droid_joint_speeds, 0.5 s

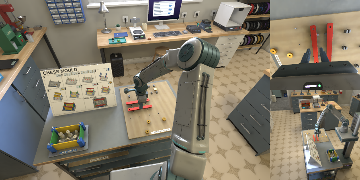R joints 26 46 37 109 -43 40 -56, 545 22 54, 0 0 -100, 100 6 0, 32. Torso joints 594. Base. Camera 4 138 748, 70 -10 -71, -15 -99 0

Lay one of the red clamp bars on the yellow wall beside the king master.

[-0.05, 0.08, -0.08, -0.01, -0.07, -0.08, 0.05, 0.71, 0.000, 0.000, 0.000, 0.000]
